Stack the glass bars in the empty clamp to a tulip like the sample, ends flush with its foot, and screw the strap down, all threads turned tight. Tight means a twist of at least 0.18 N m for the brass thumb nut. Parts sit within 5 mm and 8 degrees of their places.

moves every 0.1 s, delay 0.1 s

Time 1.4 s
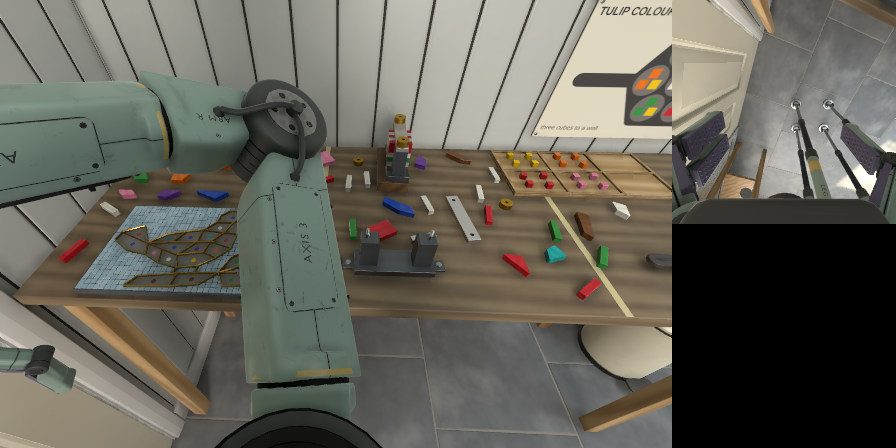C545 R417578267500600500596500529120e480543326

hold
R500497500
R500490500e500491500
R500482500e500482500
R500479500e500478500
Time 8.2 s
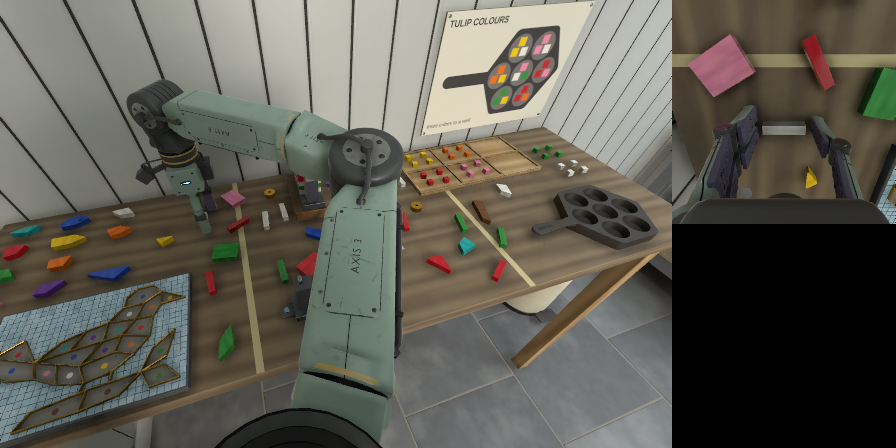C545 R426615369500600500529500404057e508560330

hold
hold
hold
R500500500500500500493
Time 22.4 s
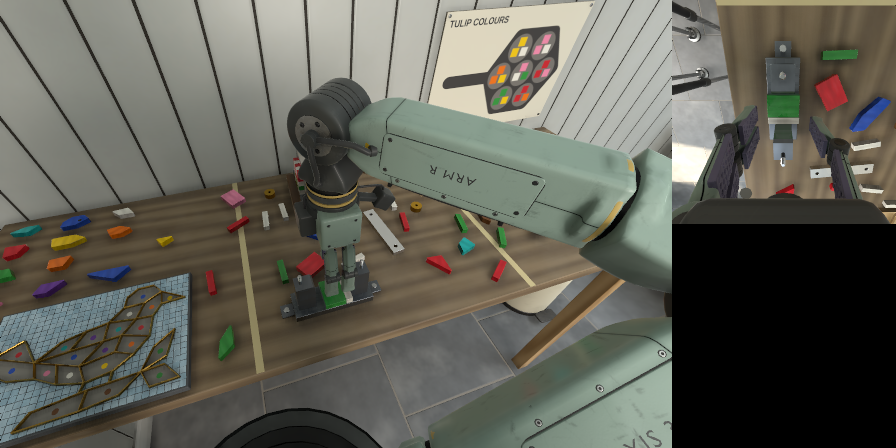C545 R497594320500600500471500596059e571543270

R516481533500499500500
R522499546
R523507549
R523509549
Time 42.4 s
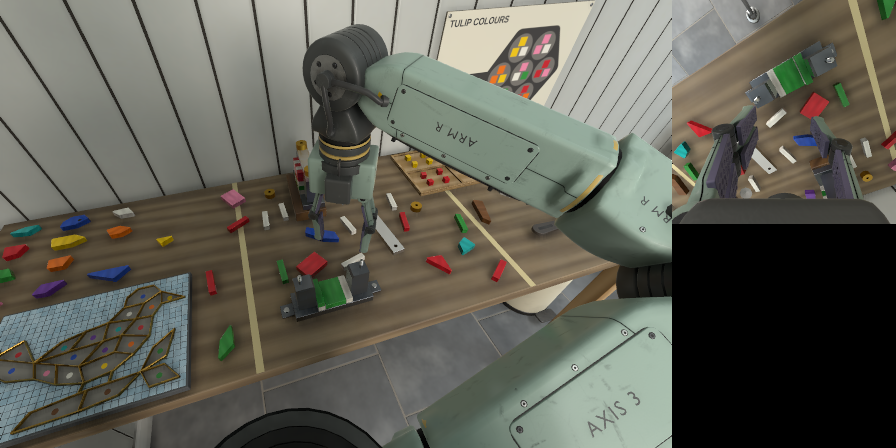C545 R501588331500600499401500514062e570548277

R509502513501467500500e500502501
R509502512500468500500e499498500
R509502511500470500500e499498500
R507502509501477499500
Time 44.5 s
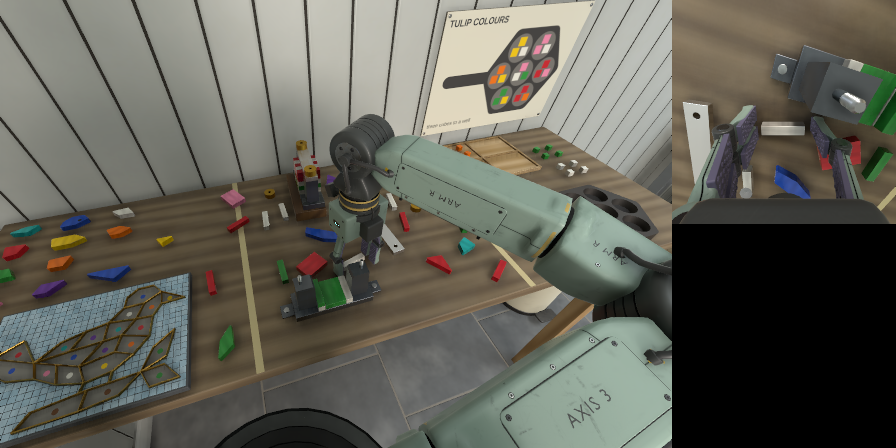C545 R507615338500600500416500445062e574562278

hold
R500500500500500500482
hold
hold
hold
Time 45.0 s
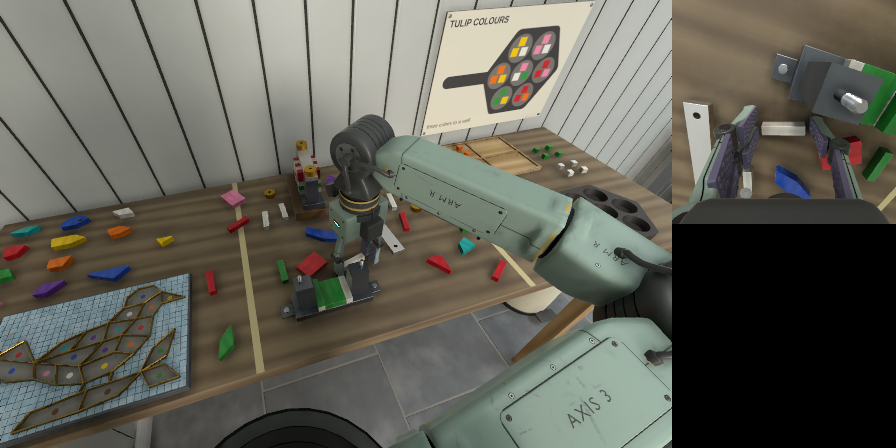C545 R507615338500600500416500445057e574562278

hold
hold
R500500500500500500493
R500500500500500500504
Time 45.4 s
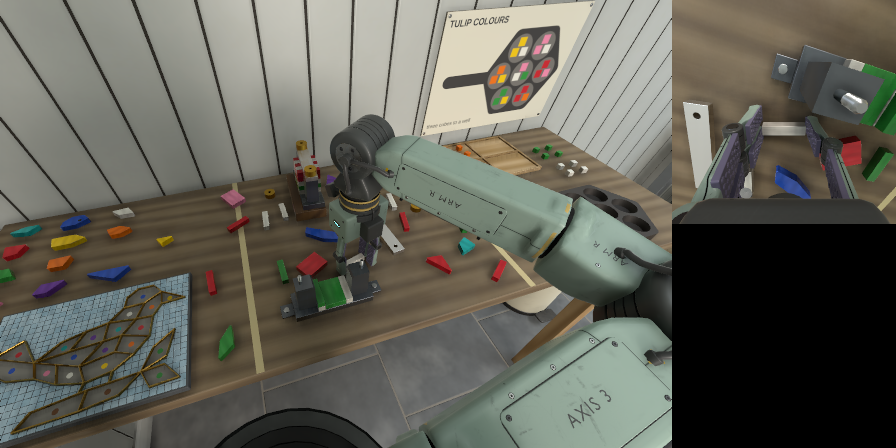C545 R507615338500600500416500445049e574562278

hold
hold
R500495500
R500487500
R500474500500499500500
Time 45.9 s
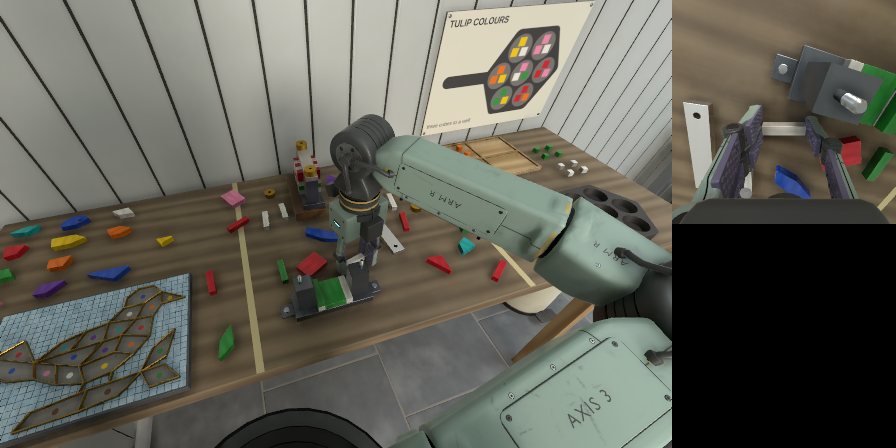C545 R507614338500600500416500445049e574561278

R500459499500498500500
R498449497500494500500
R495449493500487500500e492470497
R492460489500478500500e493472495
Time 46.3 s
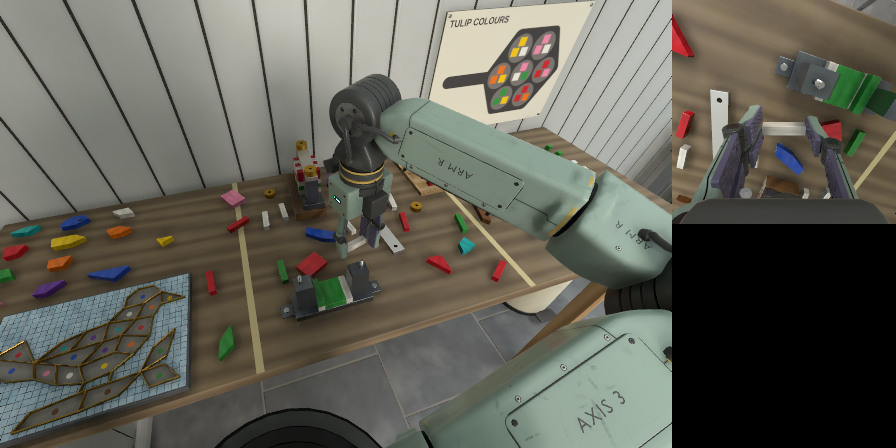C545 R506596337500600501420500440049e572551277

R490479485500470500500e497489498
R489493482499466500500e500502501
R488499481499464500500e500498498
R488500482499465500500e501499498
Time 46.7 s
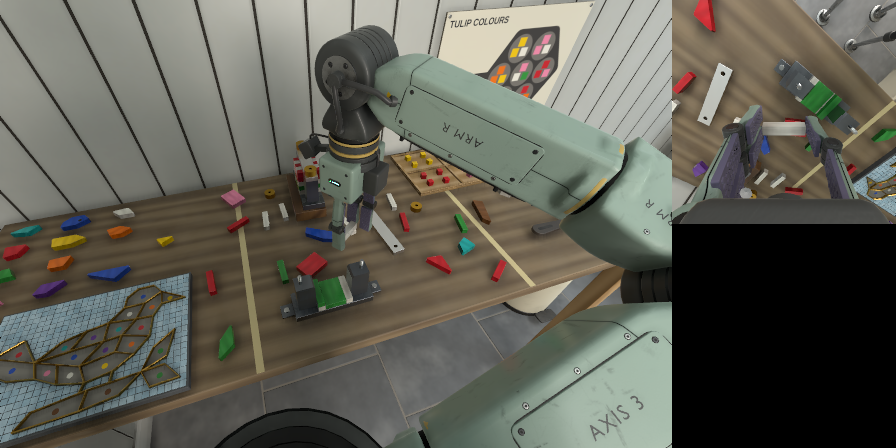C545 R503588332500600501448500415049e571549276

R488500482500465500500e501505502
R488501482500465500500e500499499
R488501483500466500500e499497499
R490500485500470500500
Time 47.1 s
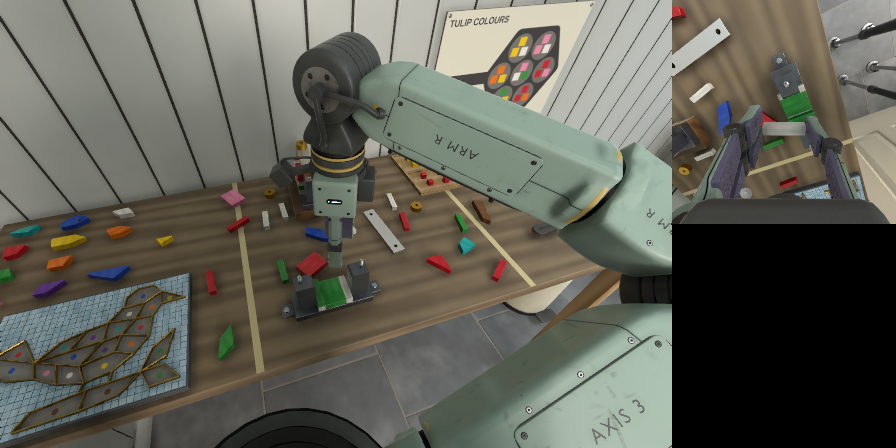C545 R497588323500600500502500400049e571548275

R493500489499478500500
R496500494499488500500
hold
hold
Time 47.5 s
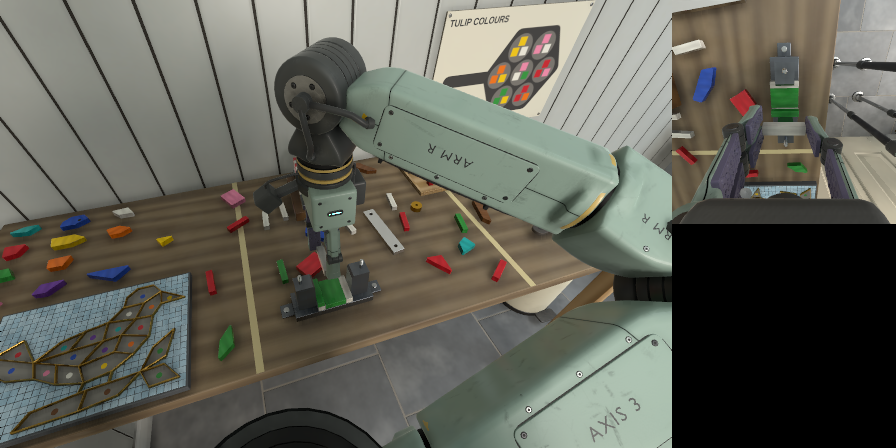C545 R494588319500600500529500404049e571550277

hold
R500505501
R501512501
R501523501
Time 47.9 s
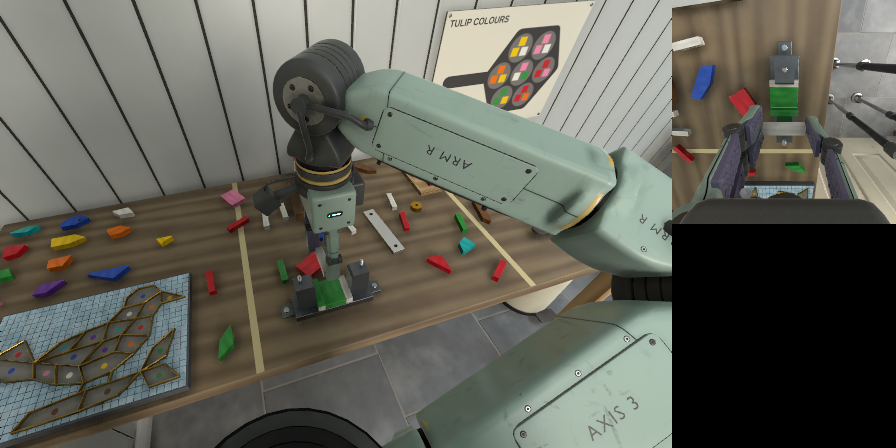C545 R494590319500600500529500404049e571551278

R501531501
R500533500
R500530500
R500524500
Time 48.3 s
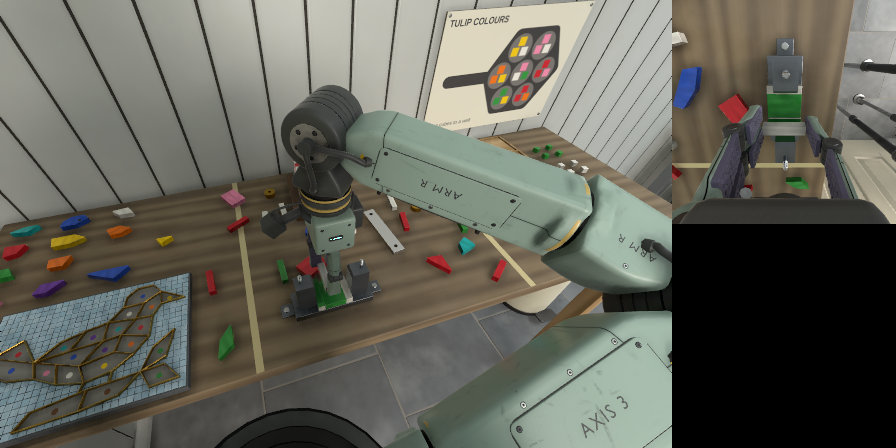C545 R495600320500600500529500404049e573556278

R500517500
R499509499
R498504498
R499502498
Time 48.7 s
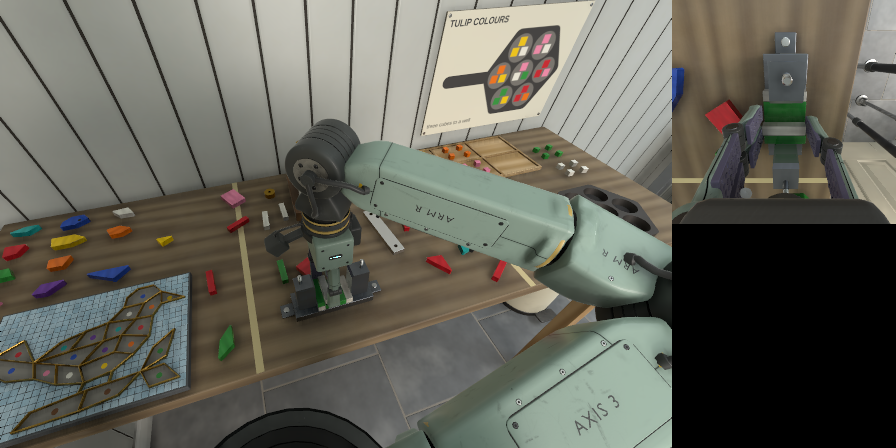C545 R494608319500600500529500404049e573560278

hold
hold
hold
R499500500500500500510
hold
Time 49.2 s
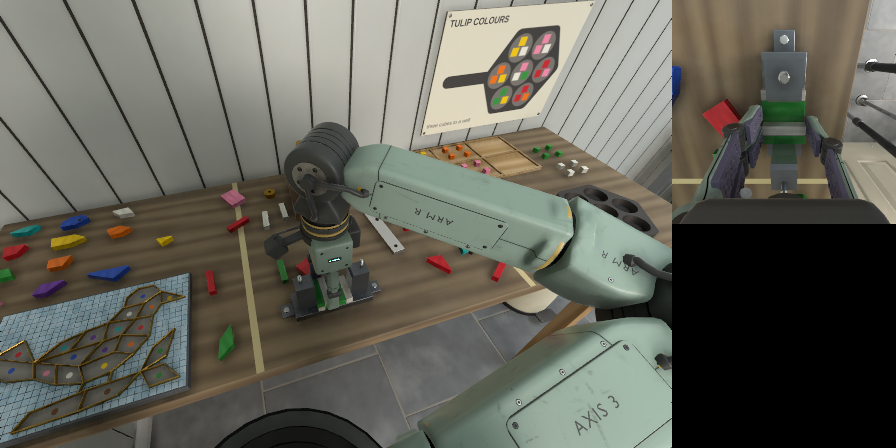C545 R494609319500600500529500404049e574560278

R500500500
hold
R500496500
R500488500
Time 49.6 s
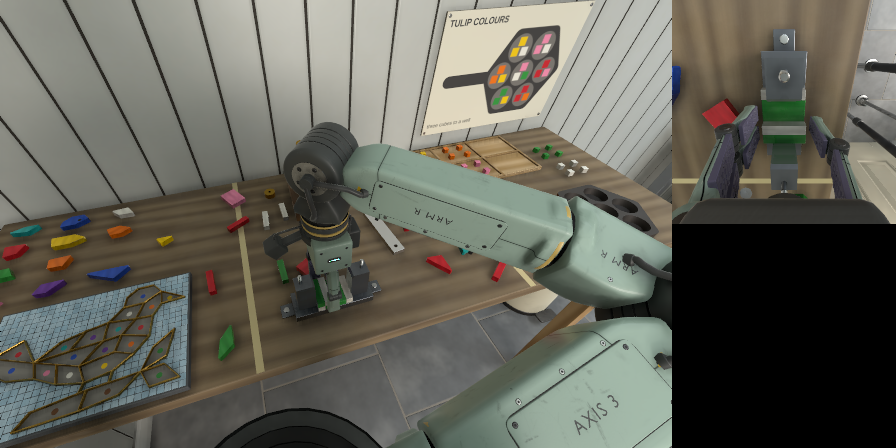C545 R494609319500600500529500404059e573560278

R500475500
R500461500
R505455503500500500503e495469491
R514459509500501500503e497466482
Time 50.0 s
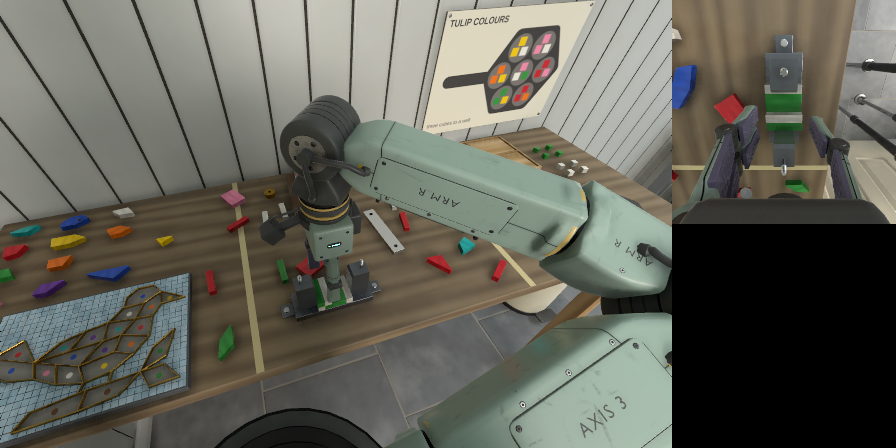C545 R494596319500600500529500404059e572552276

R526472517500503500500e502482481
R537491524500504500500e506503486
R545505529499504500500e507504483
R546510529500504500500e505498482
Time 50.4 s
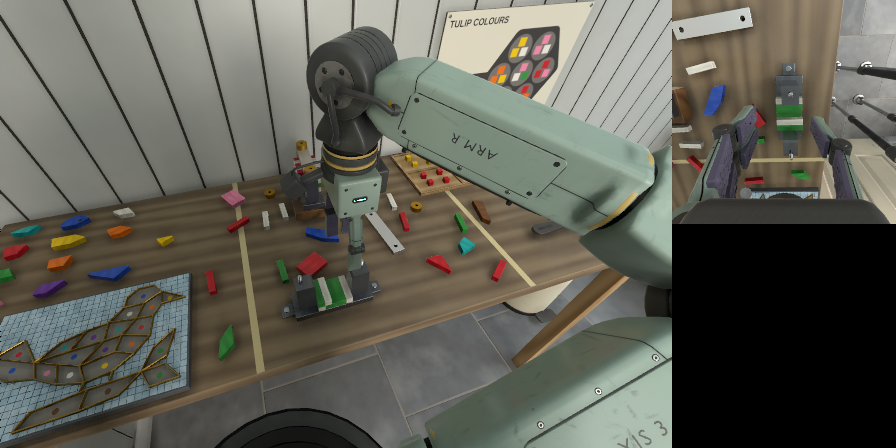C545 R507587327500600500525500403062e574548269

R546511529501504500500e504501487
R546512529501504499500
R545514529500504499500
R545514529500504499500
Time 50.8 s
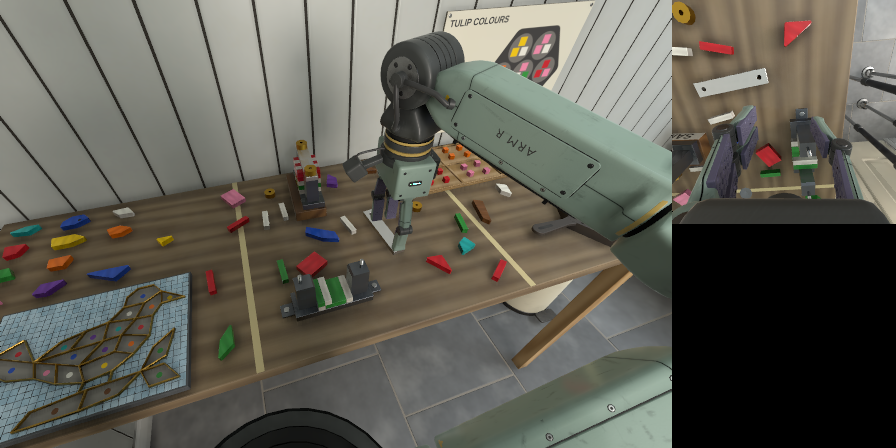C545 R524591338499600500520500402062e575549266

R546514530501504499500
R546513530501505499500
R546513529501505499500
R545513529501504499500
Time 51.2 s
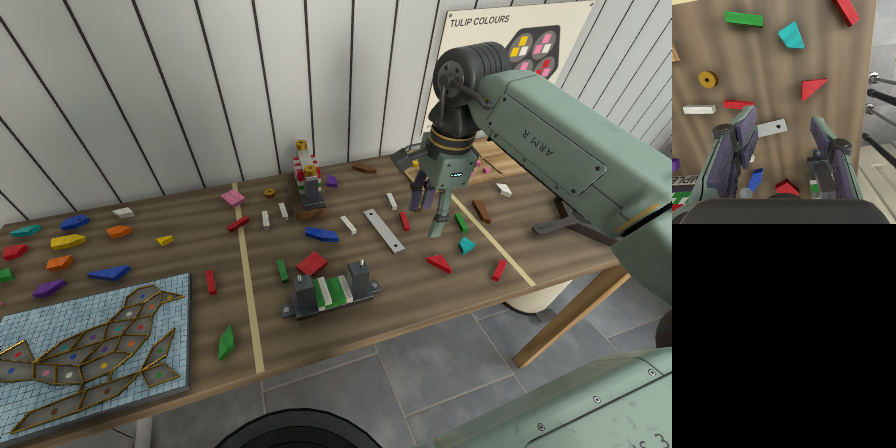C545 R543596350499600500514500401062e576554268

R545514530500504499500
R543514528500504499500
R537512525501503499500
R526508517501502499500
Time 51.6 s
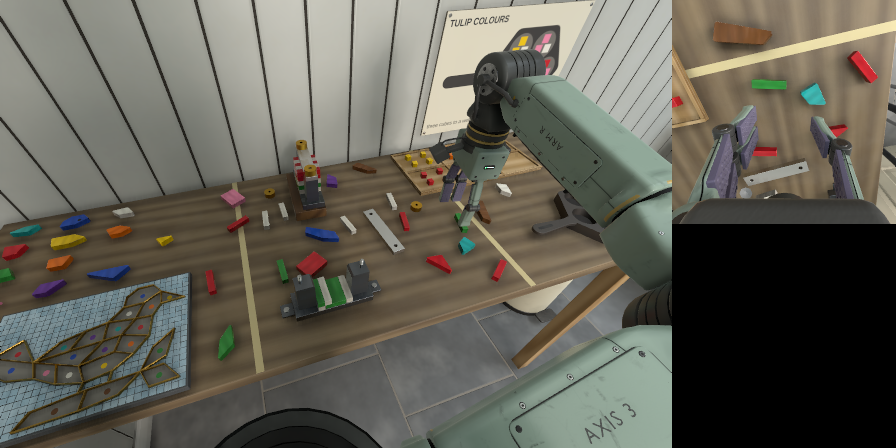C545 R562601361499600499508499400062e574558274

R515505510
hold
R501501502
hold
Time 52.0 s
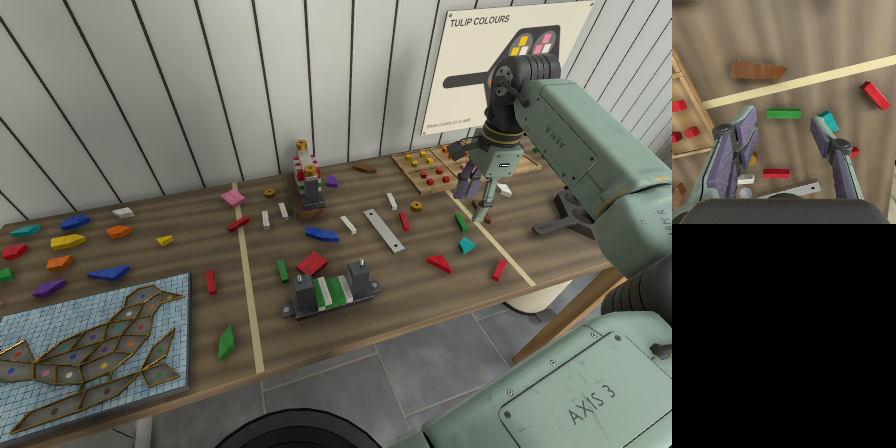C545 R569604366500600499506499400062e573559278

hold
R500505500
R500511499
R501520499
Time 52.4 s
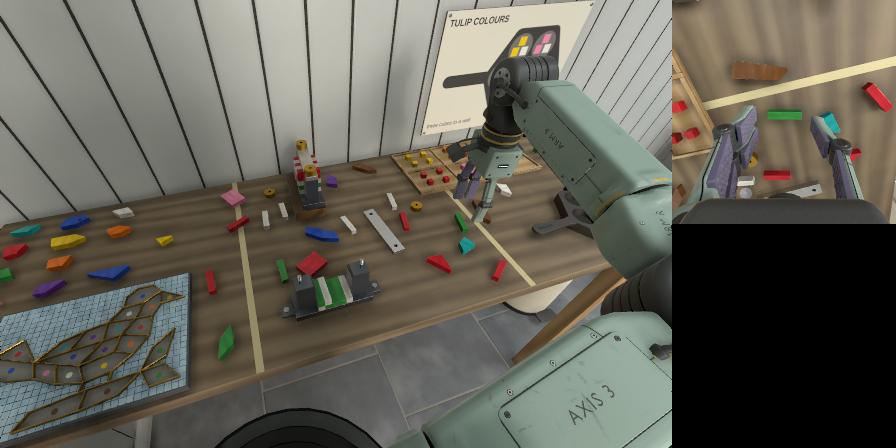C545 R569606366500600500506500400062e574560277

R500524500
R500522500
R500515500
R500507500
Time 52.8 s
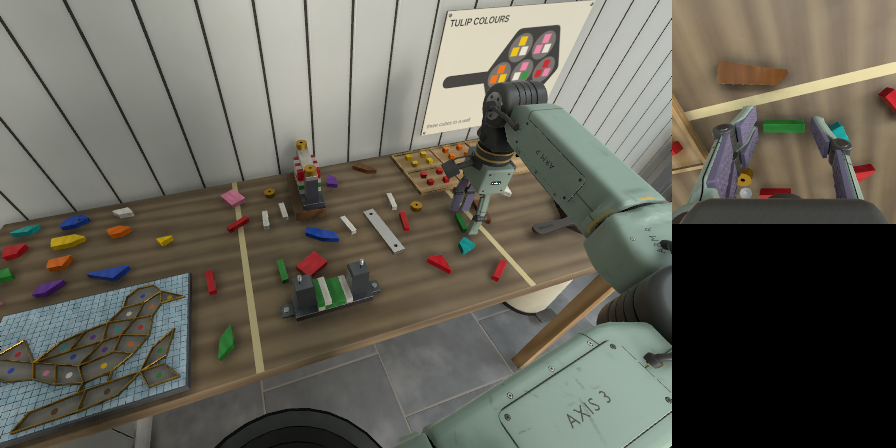C545 R569614366500600500506500400062e575564277

hold
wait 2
R500500500500501500482
hold
R500500500500500500500
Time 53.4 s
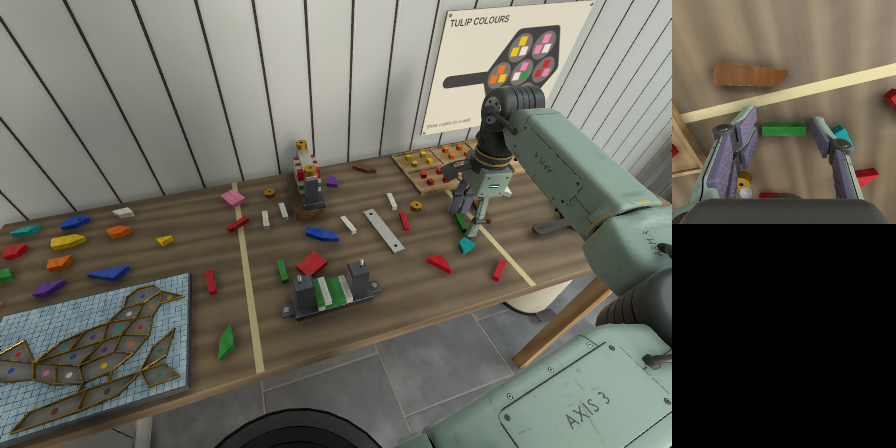C545 R569615366500600500505500400060e575564277

hold
hold
hold
R500500500500500500493
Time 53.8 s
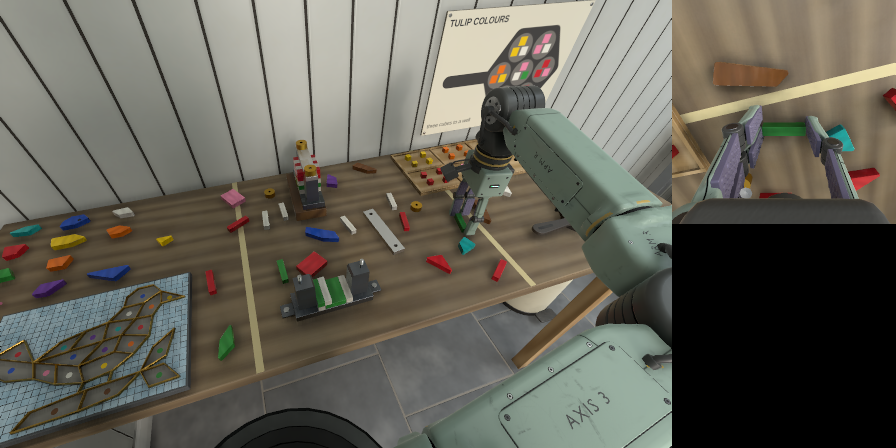C545 R569615366500600500506500400049e575564277

R500500500500500500504
hold
hold
R500497500
R500491500
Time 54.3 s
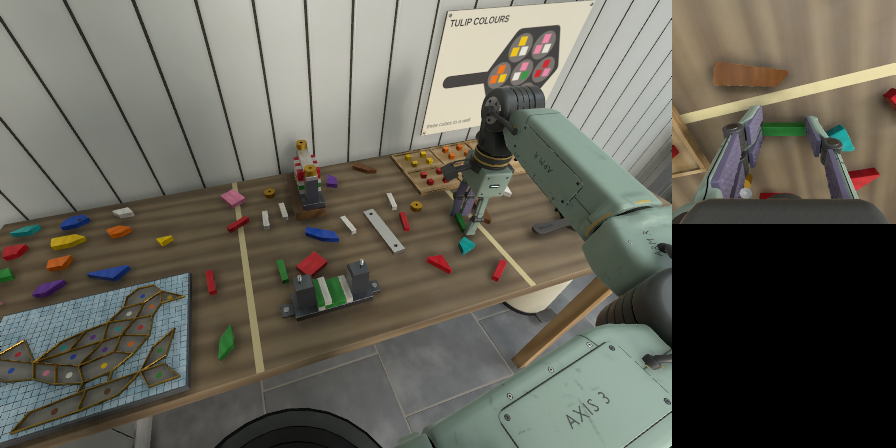C545 R569615366500600500506500400049e575564277

R500482500
R500472500
R500471500
R500478500
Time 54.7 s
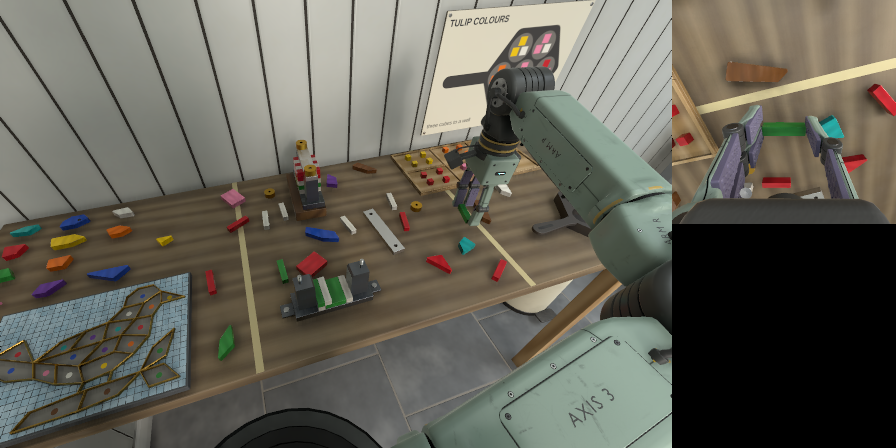C545 R569606366500600500506500400049e574561277

R500487500
hold
hold
hold
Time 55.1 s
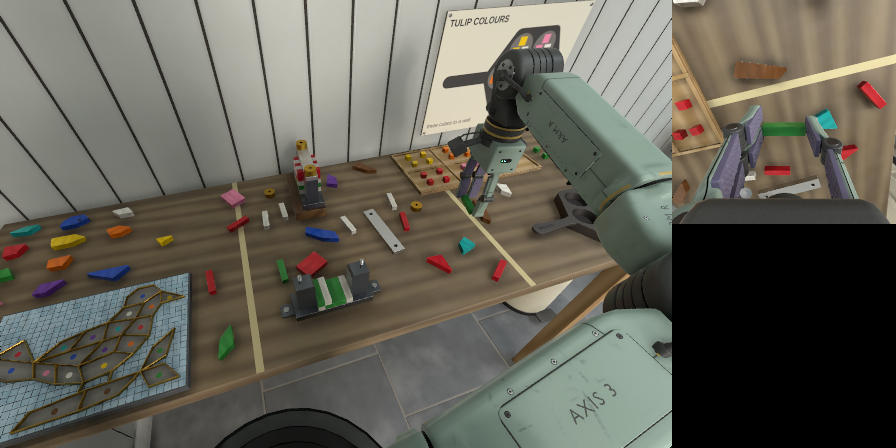C545 R569602366500600500506500400049e573558278

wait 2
B501505500
B503513500
B506523500
B508530500
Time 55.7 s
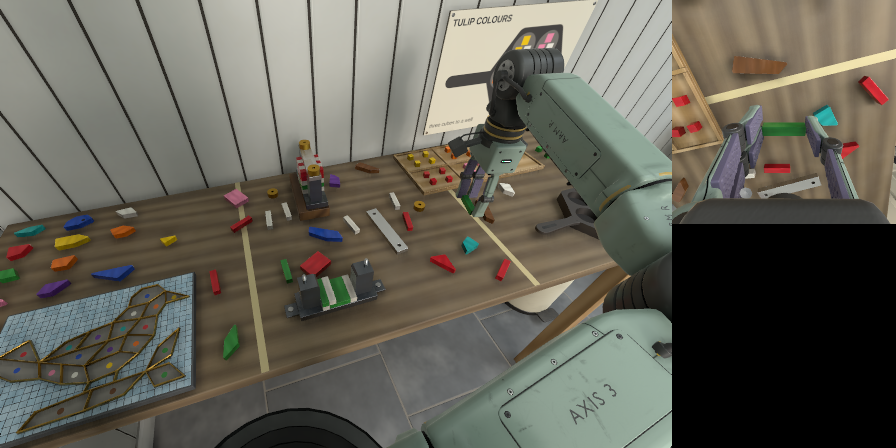C545 R569602366500600500506500400049e574558278

B509535500
B510537500
B510536500
B508532500
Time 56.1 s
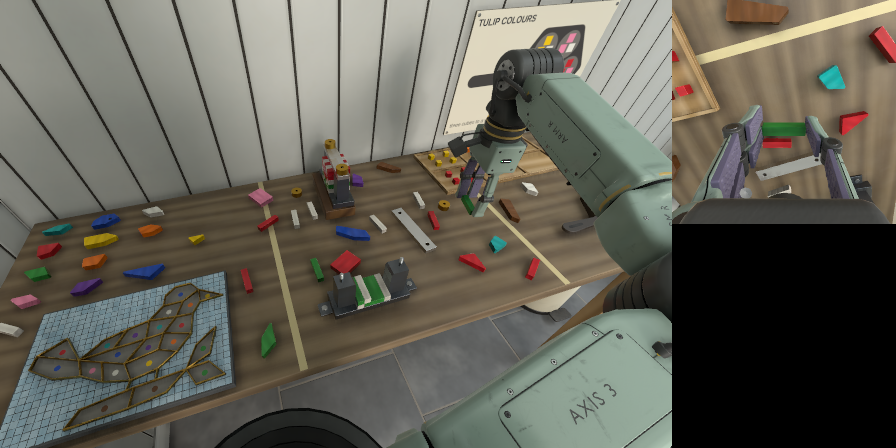C545 R569602366500600500506500400049e574558278

B507526500
B505517500
B502507500
hold
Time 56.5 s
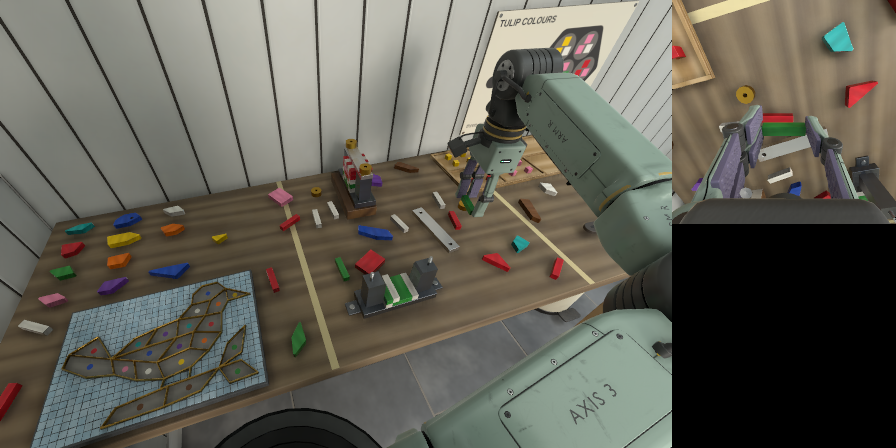C545 R569602366500600500506500400049e574558277

hold
hold
hold
hold
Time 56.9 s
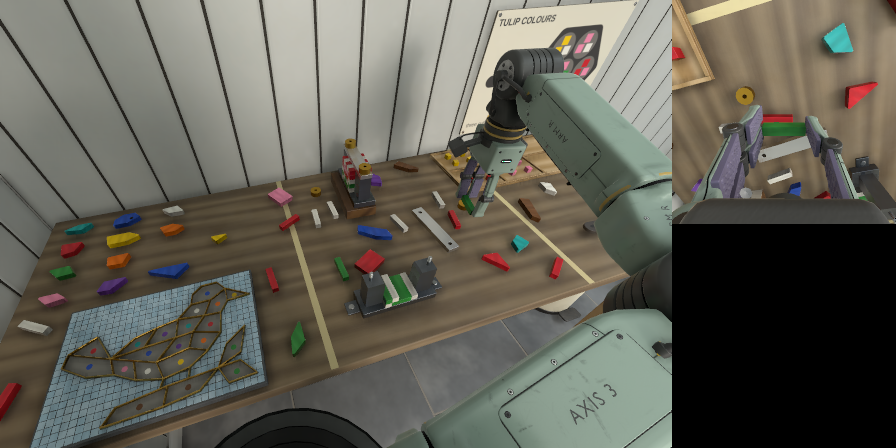C545 R569602366500600500506500400049e573558278

hold
R495497495500499500500
R488494488500498500500
R478489477500497500500
R470485468500495500500
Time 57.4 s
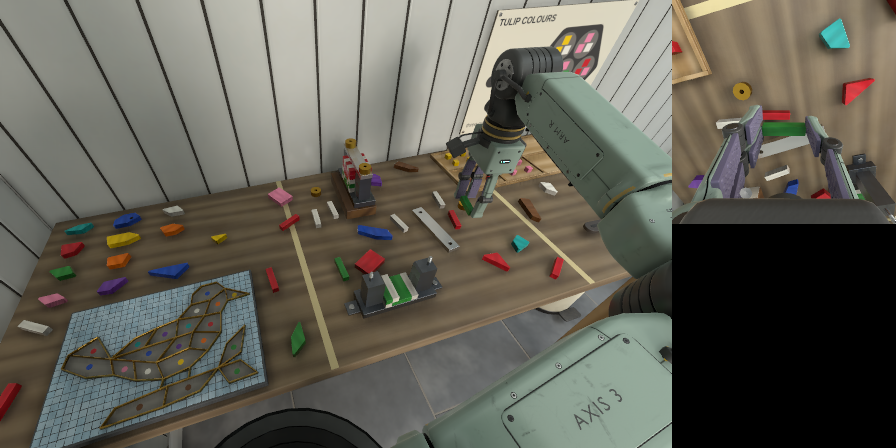C545 R567601364500600500507500400049e574557275

R465483463500494501500
R464483463499494501500
R464483463499494501500
R463483462499494501500
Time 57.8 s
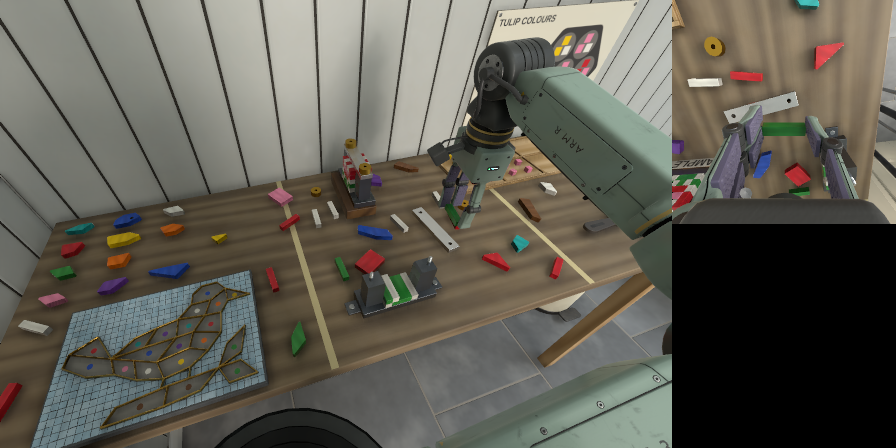C545 R551593348501600501516501401049e577552262

R463486461499495501500
R462490460499494501500
R463495461499494501500
R465498463499494501500
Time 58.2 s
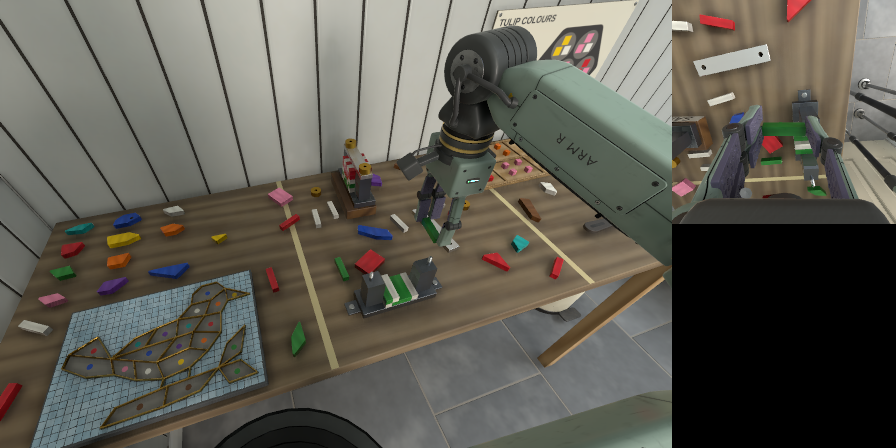C545 R536588332501600501524501403049e578550254

R472500471499496501500
R482500482499497501500
R491500492
R497500497
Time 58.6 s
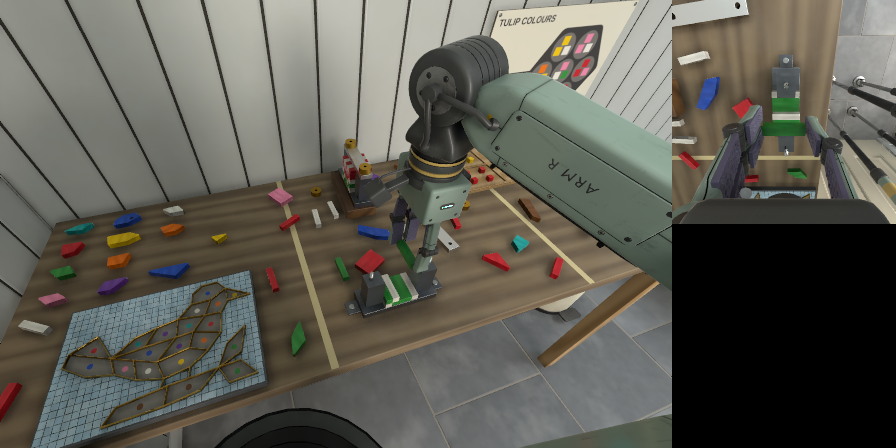C545 R526588321500600501529501404049e578550251

hold
hold
R500506501
R501513501
